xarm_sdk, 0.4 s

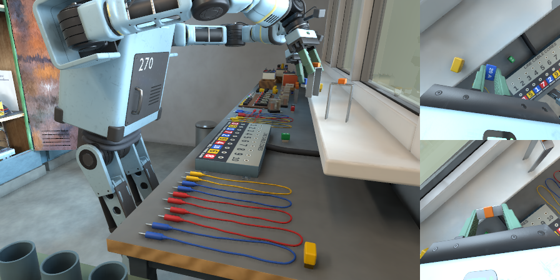R 627 11 276, 46 -26 -85, -47 -88 1, 51. L 611 238 218, 24 -29 -93, -77 -64 0, 19. Base. Camera 559 -946 347, -25 92 -32, 96 26 2
right.set_servo_cartesian([626.9, 10.5, 276.5, 179.2, -31.7, -27.9])
right.set_gripper_position(393)
left.set_servo_cartesian([611.2, 237.7, 218.4, 179.7, -22.1, -50.2])
left.set_gripper_position(150)
base.move(0.0, 0.0, 0.0)

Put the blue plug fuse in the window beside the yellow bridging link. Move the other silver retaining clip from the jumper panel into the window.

right.set_servo_cartesian([668.7, -37.1, 266.9, 179.2, -31.8, -27.9])
right.set_gripper_position(364)
left.set_servo_cartesian([666.7, 217.3, 209.4, 180.4, -22.3, -50.3])
left.set_gripper_position(120)
